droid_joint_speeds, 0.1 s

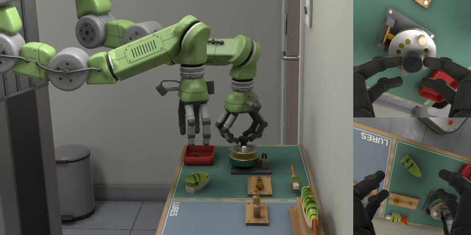R joints -22 -7 68 49 56 -143 -46, 492 -30 926, 0 0 -100, -57 82 0, 86, tips 19 -51 146, 18 51 146, -18 51 147, -18 -51 147. L joints -6 4 68 20 36 -117 89, 555 158 858, -5 5 -100, -72 -70 0, 29, tips 18 23 131, 18 -23 130, -18 -22 131, -18 23 130. Torso joints 736. Base. Camera 1024 -1315 1359, -40 88 -27, 92 40 -4

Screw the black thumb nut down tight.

[0.00, 0.00, 0.00, 0.00, 0.00, 0.00, 0.00, 0.32, 0.000, 0.000, 0.000, 0.000, 0.000, 0.000, 0.000, 0.000, 0.000, 0.000, 0.000, 0.000, -0.03, -0.01, 0.29, -0.44, 0.03, 0.19, 2.16, 0.78, 0.000, 0.008, 0.010, 0.000, -0.020, 0.020, 0.000, -0.019, 0.010, 0.000, 0.019, 0.020, 0.000, 0.000, 0.000, 0.00]
